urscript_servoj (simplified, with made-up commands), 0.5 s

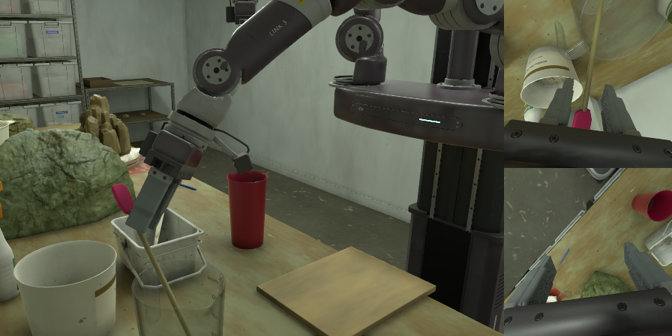R joints 49 1 -2 128 0 53 -14, 242 -394 396, 0 0 -100, 57 82 1, 94. L joints -20 66 2 59 -21 23 -7, 689 -10 206, 53 -4 -85, 60 73 34, 39. Torso joints 916. Camera 910 543 455, -57 -77 -29, -81 59 0
right: servoj([0.8551, 0.0171, -0.0307, 2.2366, 0.0081, 0.9170, -0.2496])
right: rq_move(0)
left: servoj([-0.3540, 1.1457, 0.0411, 1.0290, -0.3694, 0.4078, -0.1141])
left: rq_move(148)
set_torso([0.916])

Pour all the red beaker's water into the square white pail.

right: servoj([0.8532, 0.0186, -0.0306, 2.2352, 0.0079, 0.9168, -0.2477])
left: servoj([-0.3857, 0.7925, 0.1222, 1.5610, -0.3543, -0.0519, -0.0055])
left: rq_move(0)
